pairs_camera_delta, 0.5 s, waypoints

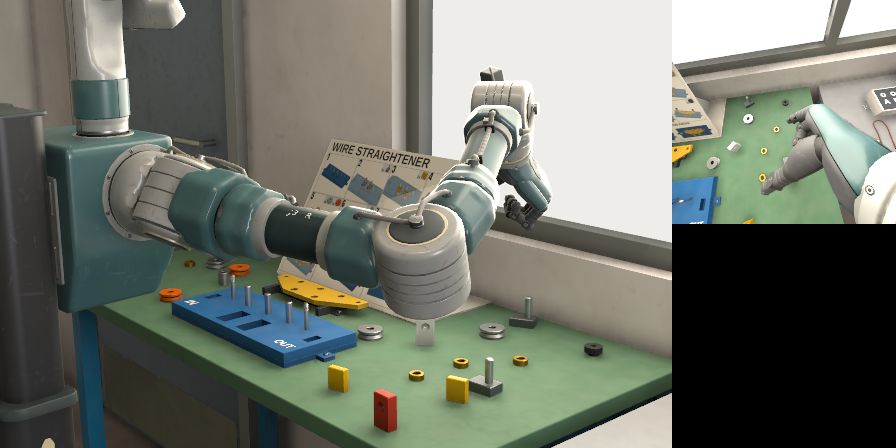R 235 -13 1454, -39 64 66, 92 22 32, 72, tips 15 -12 123, 15 106 124, 6 43 74, -10 40 66, -21 39 60. Base. Camera 602, -2 -97 -23

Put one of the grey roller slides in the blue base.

position x=-41 y=-28 z=+169 rotation rx=-20.5 ry=+10.6 rz=+1.9 grip=-1 thumb thumb_x=+0 thumb_y=+0 thumb_z=+0 index index_x=+0 index_y=+0 index_z=+0 middle middle_x=+0 middle_y=+0 middle_z=+0 ring ring_x=+0 ring_y=+0 ring_z=+0 little little_x=+0 little_y=+0 little_z=+0 | base forward=+0 left=+0 turn_left=+0.0
